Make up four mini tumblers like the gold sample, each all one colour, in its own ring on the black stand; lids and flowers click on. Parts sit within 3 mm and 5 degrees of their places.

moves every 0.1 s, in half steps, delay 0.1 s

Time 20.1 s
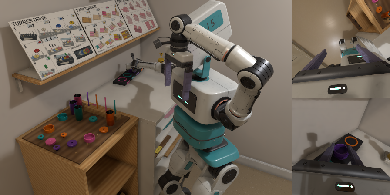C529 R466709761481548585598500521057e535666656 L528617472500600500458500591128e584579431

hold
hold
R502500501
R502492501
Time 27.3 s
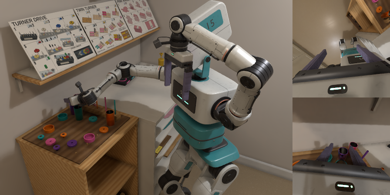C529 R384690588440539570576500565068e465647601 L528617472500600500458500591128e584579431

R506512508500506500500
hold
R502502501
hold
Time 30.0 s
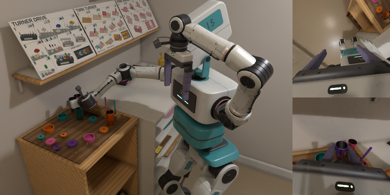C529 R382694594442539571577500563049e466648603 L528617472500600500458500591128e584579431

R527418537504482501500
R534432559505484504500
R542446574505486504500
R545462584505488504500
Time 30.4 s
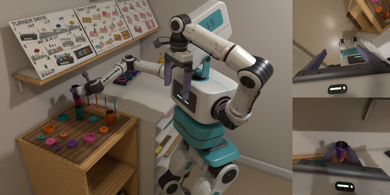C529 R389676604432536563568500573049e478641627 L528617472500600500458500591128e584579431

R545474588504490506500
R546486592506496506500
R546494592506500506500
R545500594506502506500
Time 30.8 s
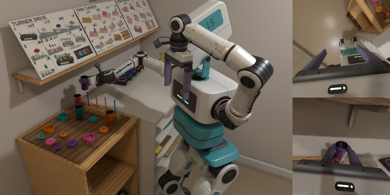C529 R399671623426531560563500577049e496644645 L528617473500600500458500591128e584579431

R546504597506504506500
R546508597506508506500e584520538
R545510596504510506500e579524530
R545512596504512506500e572520523
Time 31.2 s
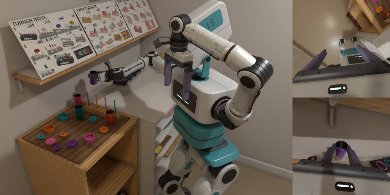C529 R410672645427525564566500575049e515649654 L528617473500600500458500591128e584579431

R545512596505514504500e567510519
R546514599505514504500
R544514598505516504500
R544512598505518504500
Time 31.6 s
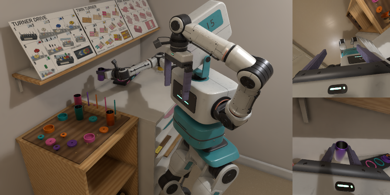C529 R419675667433520572573500568049e529650658 L528617472500600500458500591128e584579431

R544512598503518503500e547504506
R546514597502516501500e544508503
R546514597502516501500e540506501
R546512597502516501500e536504500
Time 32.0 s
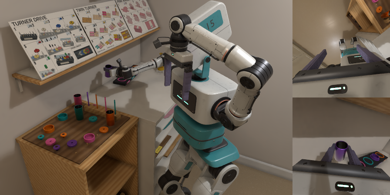C529 R429678689443517580582500558049e538651658 L528617473500600500458500591128e584579432

R546512597502516501500e534506499
R549512596500516500500
R550512594498516499500
R550510594498514499500
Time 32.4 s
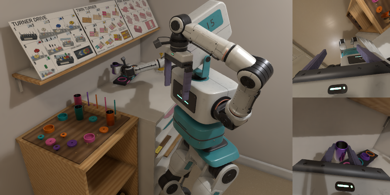C529 R440681710453517587588500548049e545652658 L528617473500600500458500591128e584579431

R552512594496514499500e520502498
R552512593494514498500e513508498
R552512593492514497500e509502499
R552514593489516496500e500496500
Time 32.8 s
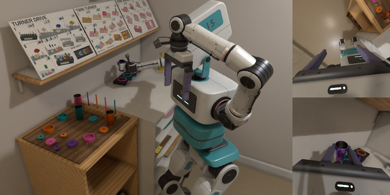C529 R451683732463520591593500538049e548652658 L528617473500600500458500591128e584579431

R551514590485516495500e496492501
R546512580483514494500
R541510570485514495500
R532510554487510495500
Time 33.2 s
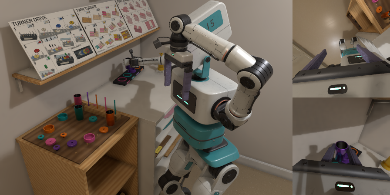C529 R461686749473531591596500528049e546650658 L528617472500600500458500591128e584579431

R521508537491506497500
R514504522494506498500
R507502511496504499500
hold
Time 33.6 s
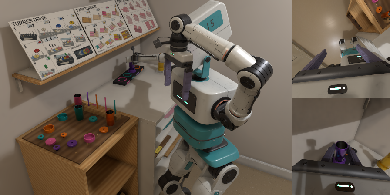C529 R466688759480539590598500521049e542648658 L528617473500600500458500591128e584579431

R499500502
hold
hold
R498512506
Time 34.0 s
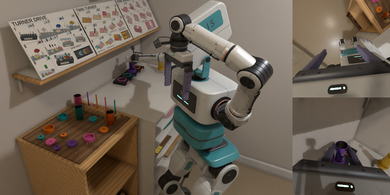C529 R466688759481539590598500521049e542648658 L528617473500600500458500591128e584579431

R497524514
R497530509
R499530502e494512498
R500528500e497516497
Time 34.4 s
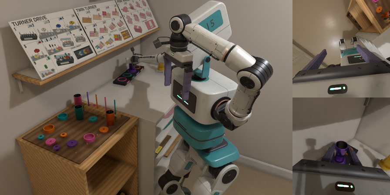C529 R466694761481539590598499521049e539650658 L528617473500600500458500591128e584579431

R500524500
R498514499
R501504498
R501500498
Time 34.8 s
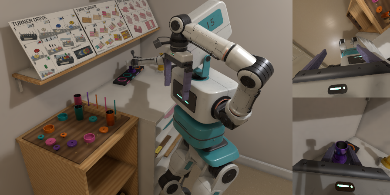C529 R466698761481539590598500521049e538652658 L528617473500600500458500591128e584579431

hold
hold
hold
R502500501
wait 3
R500500500500500500519
hold
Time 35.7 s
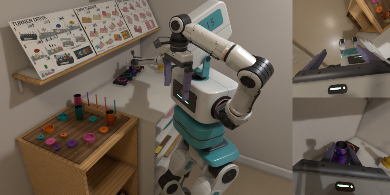C529 R466698761481539590598500521049e538652658 L528617472500600500458500591128e584579431

hold
hold
hold
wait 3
R502486488
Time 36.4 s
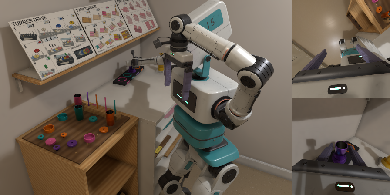C529 R466698761481539590598500521068e538652658 L528617472500600500458500591128e584579431

R505470474
R509460463500498500500
R505458451502498501500
R496470433504496501500
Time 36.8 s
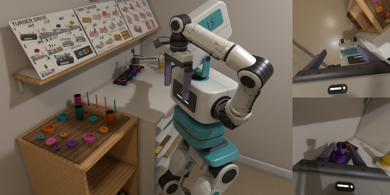C529 R467691754480539590598500522068e546649658 L528617472500600500458500591128e584578431

R488486415506492502500e544504494
R479496403506488502500e538508494
R473500397502486501500e525502496
R467500395498486499500e516498497
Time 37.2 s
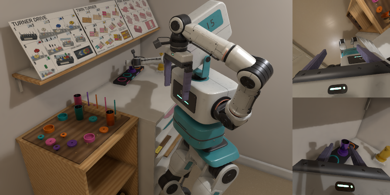C529 R464688735473535590596500529068e555649657 L528617472500600500458500591128e584579431

R465498394496484499500e507498498
R463498394494482498500e503498499
R463496396492482497508e502494501
R461494395491480497500e497494501
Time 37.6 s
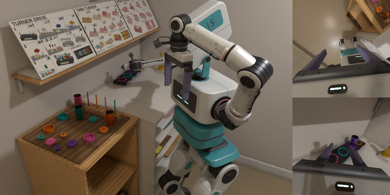C529 R458687714464538585592500539068e556649657 L528617473500600500458500591128e584579431

R461494393491480495500e490496503
R461492393491478495500e484496503
R462492391489476494500e486498504
R464490392489476494500e482498504
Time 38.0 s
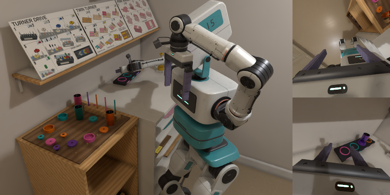C529 R449685688451545575583500555076e553647657 L528617472500600500458500591128e584579431

R465488394490476492500e473496505
R464488392490474492500e471500505
R466488391490472492500e467502503
R468488391493470491500e463496504
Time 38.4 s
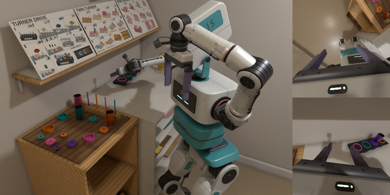C529 R441682664440553560571500570076e547647658 L528617473500600500458500591128e584578431

R468490391493470491500e456496504
R468488391493470491500e453498502
R472486388493468491500e448502498
R475488390494468492500e446498498
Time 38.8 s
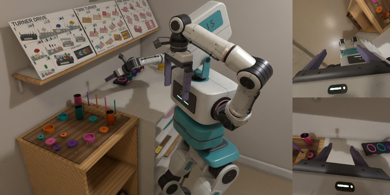C529 R435680642433560545556500583076e539647659 L528617472500600500458500591128e584579432

R478492388494468492500e443498495
R479494386496468492500e436498490
R480494387496470492500e430494488
R482500388496470492500e430494482
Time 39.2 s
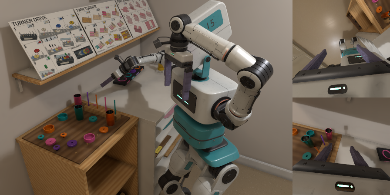C529 R430678614428566524531500595076e521646656 L528617473500600500458500591128e584579431

R482504388498470493500
R484510388498472493500
R486516389498474495500
R488520390499476496500
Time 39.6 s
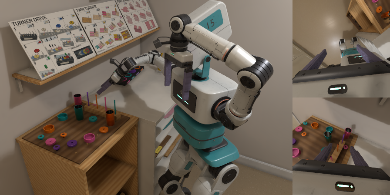C529 R426679589429570507510500600076e505644650 L528617472500600500458500591128e584579431

R490524390499476496500
R491532393499476496500
R492536395499478496500
R492542397499480496500e438504446
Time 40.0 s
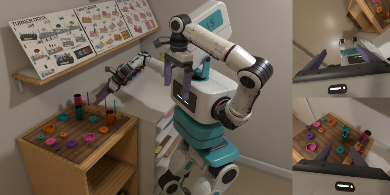C529 R424684568431572496494500600076e492644642 L528617472500600500458500591128e584579431

R493546400499480497500e443506444
R494550402499482497500e448510442
R495552405499482496500e453514441
R495550411501482496500
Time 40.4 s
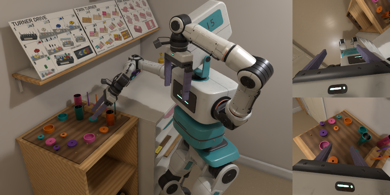C529 R423696543435575485478500598076e476646625 L528617472500600500458500591128e584579431

R498546423501486496500
R497536442499490497500
R499526461498492499500
R500516475500494500500
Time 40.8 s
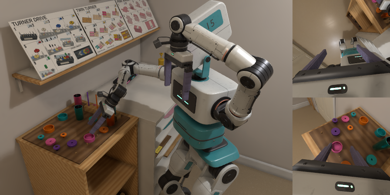C529 R422705527439577480469500595076e471650615 L528617472500600500458500591128e584579431

R500508487
R500502494
hold
hold
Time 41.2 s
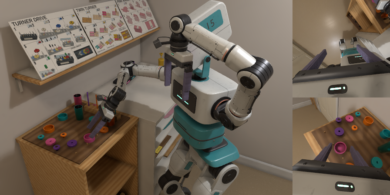C529 R422707525439577479467500594076e470650613 L528617473500600500458500591128e584579431

hold
hold
R494510498
R489520496
R487528495
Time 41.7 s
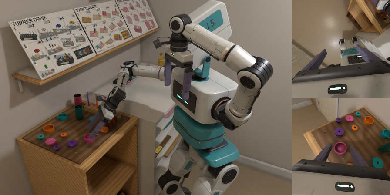C529 R421708524439577479467500594076e470651613 L528617473500600500458500591128e584579431

R491528495
R495522496
R496514499
hold
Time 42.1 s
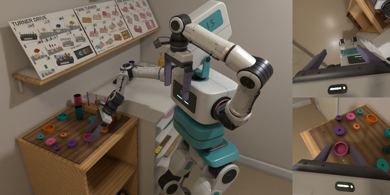C529 R419714523439577479467500594076e469653612 L528617472500600500458500591128e584579431

R500502500
R500500500500500500471
hold
R500500500
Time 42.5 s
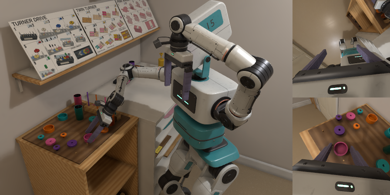C529 R419714523439577479467500594062e469654612 L528617472500600500458500591128e584579431

hold
hold
hold
R500480500
R500458500
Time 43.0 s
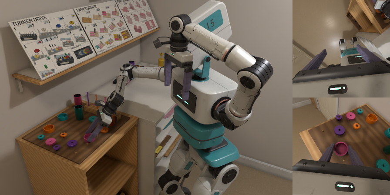C529 R419713523439576479467500594057e469653612 L528617472500600500458500591128e584579431

R500436500
R501420503
R502416520500504500500
R501422540499508502500
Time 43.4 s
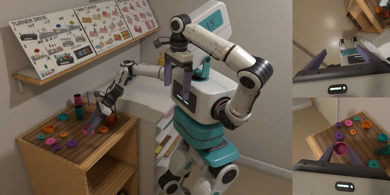C529 R419696525439576479468500595057e470647614 L528617472500600500458500591128e584579431

R503430565499514504500e524470547
R505438587498520506500e532476554
R508448598500522506500e539482558
R508458605501524504500
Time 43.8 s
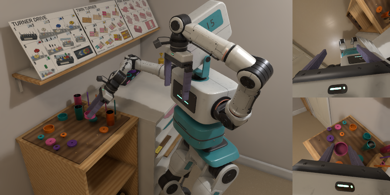C529 R421682543434573487481500598057e477641626 L528617473500600500458500591128e584579431

R509468607501524504500
R508472609500524506500
R510478611500526506500
R511484612501526504500
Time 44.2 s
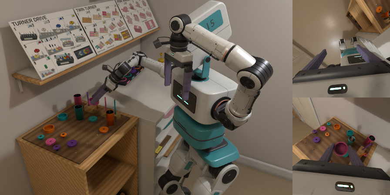C529 R422676564430571497496501600057e486642636 L528617473500600500458500591128e584579431

R514490611501526503500
R515494613501526503500
R518502612502526505500
R520510611502526505500
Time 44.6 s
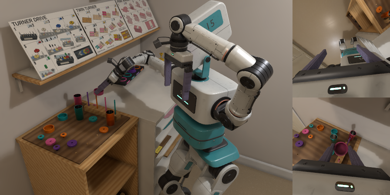C529 R426675592428568513518500598057e505644650 L528617473500600500458500591128e584579431

R522514612501526503500
R523520610502526501500
R523524608502526501500e579510522
R526528607501524503500e581510516
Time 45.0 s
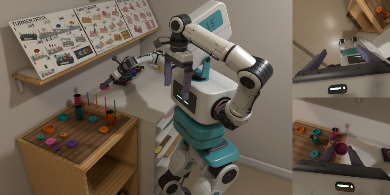C529 R431679617431567528537500593057e523646657 L528617472500600500458500591128e584579431

R526530607502524501500e576510512
R529532605500524500500
R529534604500522500500
R530534602500522500500
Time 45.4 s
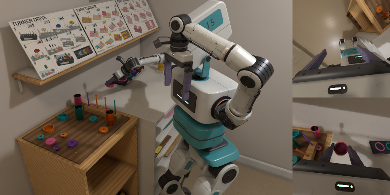C529 R437686640437566539553500585057e540647659 L528617472500600500458500591128e584579431

R530534602500522500500e556504498
R532534602501522498500e550508496 Le499502502
R532530602499520497500e544506494
R532530602497520497500e538500494
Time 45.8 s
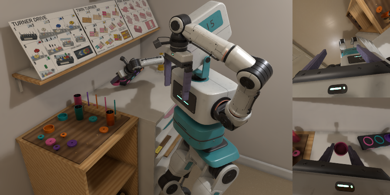C529 R444693663444567549566500575057e551648658 L528617473500600500458500591128e584579431

R531530604497520497500e529500495
R529526604497520497500e520500497
R529524604496520494500e509500499
R527520603494520494500e496500501
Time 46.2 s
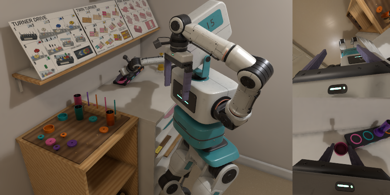C529 R450700687455571554577500564057e555648657 L528617472500600500458500591128e584579431

R521514597494518494500e489500502
R514510586491516495500e480500503
R506510566493512495500
R501512545497506497500
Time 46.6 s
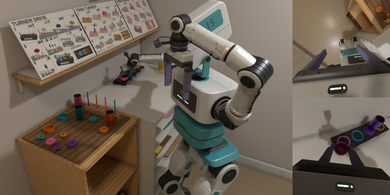C529 R453703706465576554584500554057e552648658 L528617473500600500458500591128e584579431

R498512525
R496508511500502500500
R497504503
hold
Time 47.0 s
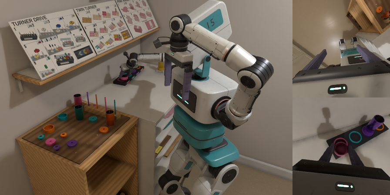C529 R453705709466577555585500553057e550648658 L528617472500600500458500591128e584579431

hold
R493500513
R482504526
R479510531
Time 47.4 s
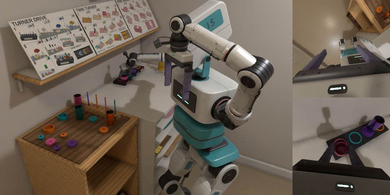C529 R451705712466577554585500553057e547648658 L528617472500600500458500591128e584579431

R479514531
R488516521e483510500
R495516509
R497516501
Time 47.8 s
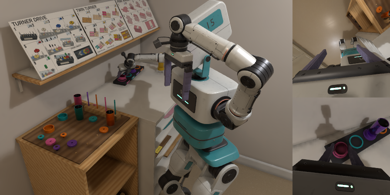C529 R448709717466577555585500553057e543649658 L528617473500600500458500591128e584579431

R500514500
hold
R500504500
R500502500
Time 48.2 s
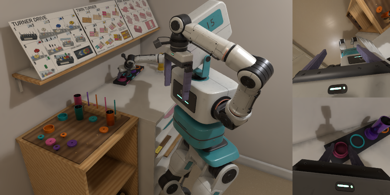C529 R448710717466576555585500553057e543649658 L528617472500600500458500591128e584579431

hold
R500502500500500500519
hold
hold
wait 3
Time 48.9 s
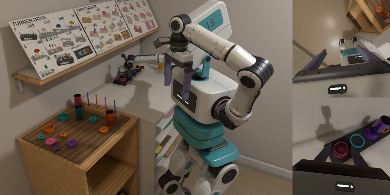C529 R448711716466576555585500553076e543649658 L528617472500600500458500591128e584579431

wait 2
R504480495
R506462489500498500500
R505458479504496501500
R502464469507494505500
